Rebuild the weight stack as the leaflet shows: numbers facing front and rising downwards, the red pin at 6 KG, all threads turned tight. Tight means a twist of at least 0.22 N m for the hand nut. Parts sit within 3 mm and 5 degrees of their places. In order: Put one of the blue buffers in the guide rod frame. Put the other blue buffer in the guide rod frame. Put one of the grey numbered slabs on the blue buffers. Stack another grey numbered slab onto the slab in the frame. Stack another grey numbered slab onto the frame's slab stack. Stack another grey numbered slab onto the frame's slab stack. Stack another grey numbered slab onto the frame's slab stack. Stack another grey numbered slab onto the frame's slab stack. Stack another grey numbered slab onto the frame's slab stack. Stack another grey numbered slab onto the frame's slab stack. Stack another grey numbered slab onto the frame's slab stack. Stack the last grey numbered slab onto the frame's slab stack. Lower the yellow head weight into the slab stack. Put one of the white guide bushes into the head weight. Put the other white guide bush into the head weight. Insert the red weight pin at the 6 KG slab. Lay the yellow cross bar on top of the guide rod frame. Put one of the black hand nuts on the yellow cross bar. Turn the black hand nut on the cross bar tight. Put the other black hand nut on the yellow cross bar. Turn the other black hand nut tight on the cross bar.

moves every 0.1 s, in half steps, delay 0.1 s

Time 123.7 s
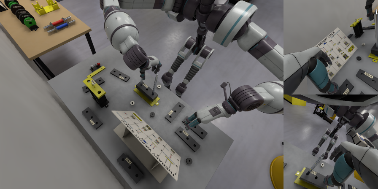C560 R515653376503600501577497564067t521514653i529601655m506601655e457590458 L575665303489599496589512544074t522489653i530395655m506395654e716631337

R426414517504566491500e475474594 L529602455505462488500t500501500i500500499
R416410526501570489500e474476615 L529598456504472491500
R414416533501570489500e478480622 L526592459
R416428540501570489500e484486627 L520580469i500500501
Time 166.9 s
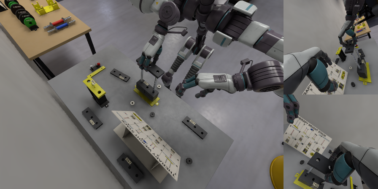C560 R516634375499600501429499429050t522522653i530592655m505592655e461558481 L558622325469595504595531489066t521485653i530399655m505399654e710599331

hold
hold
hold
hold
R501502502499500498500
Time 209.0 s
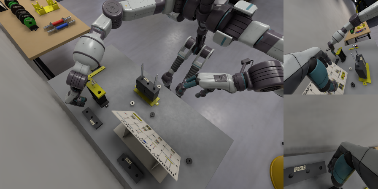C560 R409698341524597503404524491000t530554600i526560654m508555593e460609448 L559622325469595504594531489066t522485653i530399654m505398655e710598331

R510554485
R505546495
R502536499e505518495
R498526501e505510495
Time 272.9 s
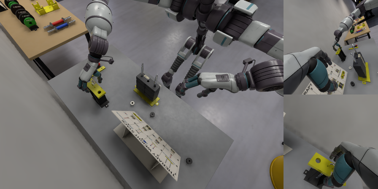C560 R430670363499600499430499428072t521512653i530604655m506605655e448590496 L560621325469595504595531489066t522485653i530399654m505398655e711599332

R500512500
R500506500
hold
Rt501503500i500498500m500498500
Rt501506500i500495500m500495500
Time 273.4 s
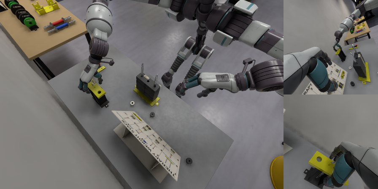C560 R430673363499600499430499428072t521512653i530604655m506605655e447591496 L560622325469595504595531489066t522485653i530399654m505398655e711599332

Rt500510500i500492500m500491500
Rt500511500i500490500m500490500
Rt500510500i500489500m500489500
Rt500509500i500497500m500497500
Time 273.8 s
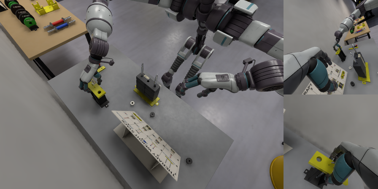C560 R430673363499600499430499428053t521522653i530595655m506596655e447591496 L560622325469595504595531489066t522485653i530399654m505398655e711599332

Rt501509499i500493499m500496499
Rt502523495i499485497m500492497
R500500500t503534491i499476495m500487496
R500492500
R500484500t503535490i500474494m500485496
R500476500
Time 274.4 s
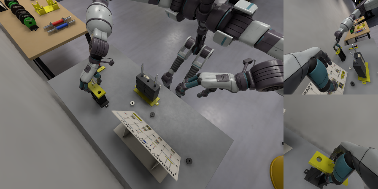C560 R430673363499600499430499428050t521524653i529594655m506594655e447591496 L560622325469595504595531489066t522485653i530399654m505398655e711599332

R500466500t503536490
R502454501
R502436501e504476507
R502416499e506466507
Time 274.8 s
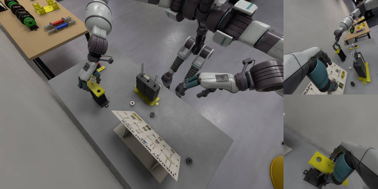C560 R430668363499600499430499428050t521523653i530593655m505593655e448589497 L560622325469595504595531489066t522485653i530399654m505398655e711599332

R502402499e508456508
R502394499e510452507
R504394501e510458506
R502394501500500500500e510462506
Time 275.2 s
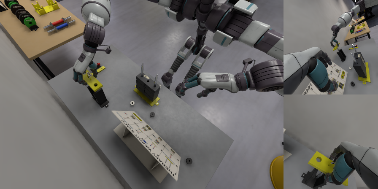C560 R430650363499600499430498428050t521523653i530593655m505593655e449581498 L560622325469595504595531489066t522485653i530399654m505398655e711599332

R502394499e511460503
R502416501e509470502
R502436501e507478502
R500462500e504488499
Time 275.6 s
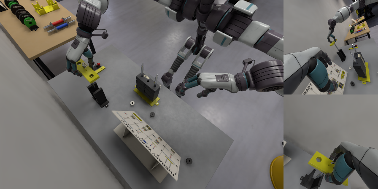C560 R430630363499600499430498428050t521523653i530593655m505593655e451574499 L560622325469595504595531489066t522485653i530399654m505398655e711599332

Re502494499
hold
hold
R520484505
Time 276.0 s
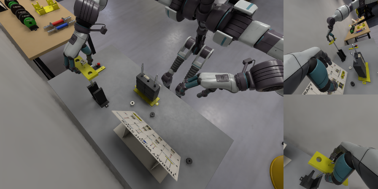C560 R430626362499600499430498428050t521523653i530593655m505593655e452573499 L560622325469595504595531489066t522485653i530399654m505398655e711599332

R542474509
R574472512e507478510
R600478516e509474510
R619482516e510472506
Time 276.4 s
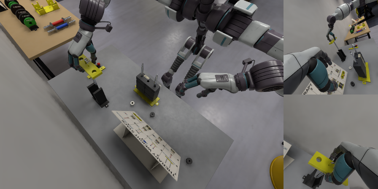C560 R438624364499600499430498428050t521523653i530593655m505593655e452571501 L560622325470595504595531489066t522485653i530399654m505398655e711599332

R627486516e510472499
R630490518501500498500e510474493
R630494520e511474487
R628494520e512472478
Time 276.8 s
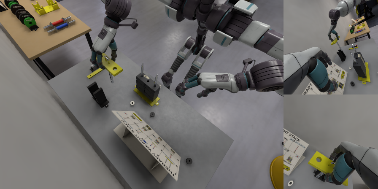C560 R464623368499600498430498428050t521523653i530593655m505593655e454565501 L560622325469595504595531489066t522485653i530399654m505398655e711599332

R630494518e515466471
R630498518e518464462
R630500518e521464455
R621502516e520466453
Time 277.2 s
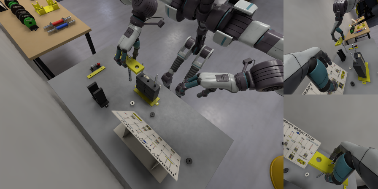C560 R491623372499600499430498429050t521523653i530593655m505593655e457559495 L560622325470595504595531489066t522485653i530399654m505398655e711599332

R606506516501500498500e521470450
R579510513e518478460
R550512509e514490467
R524506504e506496484
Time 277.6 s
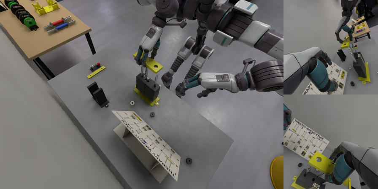C560 R514626375499600499430499429050t521523653i530593655m505593655e461553486 L560622325469595504595531489066t522485653i530399654m505398655e711599332

Re502500493
hold
hold
hold
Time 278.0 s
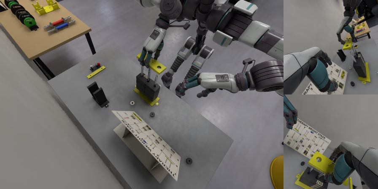C560 R517627376500600499430499429050t521523653i530593655m505593655e461553483 L560622325469595504595531489066t522485653i530399654m505398655e711599332

hold
R498502501
R496512499502498499500e498506499
R498516501t502537489e499506496
R500512500e499504496
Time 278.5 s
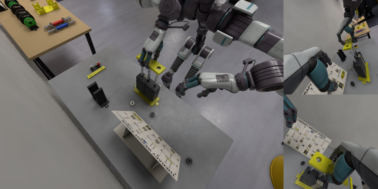C560 R516629376500600500430500428050t521523653i530593655m505593655e461554483 L560622325469595504595531489066t522485653i530399654m505398655e711599332

R502508501e499504496
R502506501e501502496
R501502502e499504498
hold
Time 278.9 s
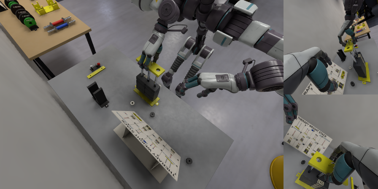C560 R516633376500600500431500428050t521523653i530593655m505593655e460556482 L560622325469595504595531489066t522485653i530399654m505398655e711599332

R500492500
hold
hold
R502518501e498506494
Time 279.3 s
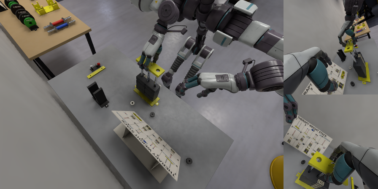C560 R516633376500600500431500428050t521523653i530593655m505593655e460556482 L560622325469595504595531489066t522485653i530399654m505398655e711599332

R501542502e496516487
R500560500e492528479
R500562500e494530477
R501566502e492534477
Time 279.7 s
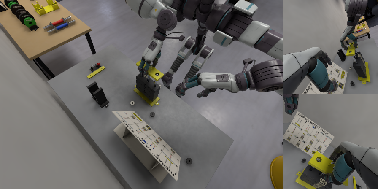C560 R516644376500600500431501428050t521523653i530593655m505593655e459560479 L560622325469595504595531489066t522485653i530399654m505398655e711599332

R502564501e492534477
R502562501e494534477
R502558501e494532479
R501548502e497528482
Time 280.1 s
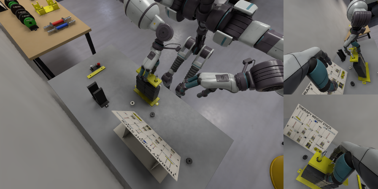C560 R516659376500600500431500428050t521523653i530593655m505593655e457568474 L560622325469595504595531489066t522485653i530399654m505398655e711599332

R500536500498502501500e496522487
R501526502e499514490
R502516501e498508494
R502506501e498504499
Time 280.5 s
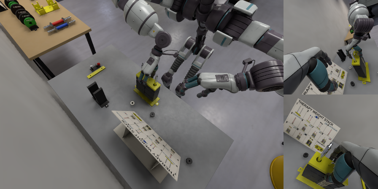C560 R516668376500600500430500429050t521523653i530593655m505593655e456573471 L560622325470595504595531489066t522485653i530399654m505398655e711599332

Re500500500
hold
hold
hold
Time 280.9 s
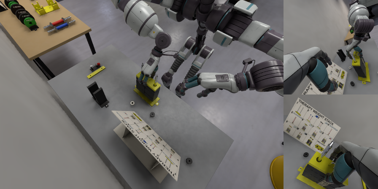C560 R516669376500600500430500429050t521523653i530593655m505593655e456574470 L560622325469595504595531489066t522485653i530399654m505398655e711599332

hold
R501500502t501519497i500488498m501493499
Rt500499500i500499500m500499500
Ri500501500m500501500
hold
Rt500500499i500501500m500501500
Rt500499500
R500502500t500495500i500504500m500504500
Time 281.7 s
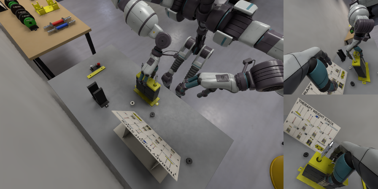C560 R516669376500600500430500429055t521521653i530596655m506596655e456574470 L560622325469595504595531489066t522485653i530399654m505398655e711599332

Rt500492500i500508499m500509499
Rt501494500
Rt501498500i500503500m500503500
Ri500499500m500498500
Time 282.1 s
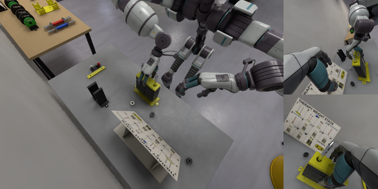C560 R516669376500600500430500429069t521514653i530603654m506604654e456575470 L560622325469595504595531489066t522485653i530399654m505398655e711599332

hold
R500484500
R500458500e506472513
R500430500e507454525
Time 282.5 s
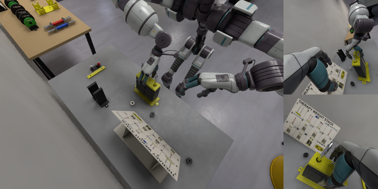C560 R516667376500600500430500429067t522514653i530602654m506602654e456574471 L560622325469595504595531489066t522485653i530399654m505398655e711599332

R502410499e511446530
R502414501e512452528
R501432502e510464522
R498458499e506480513
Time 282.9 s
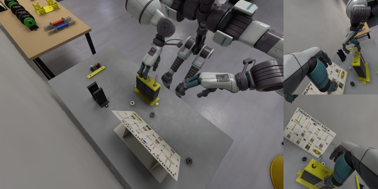C560 R517650376500600499430499429067t522514653i530601654m506602654e458564476 L560622325469595504595531489066t522485653i530399654m505398655e711599332

R499482498e502492506
Re500498500
hold
hold
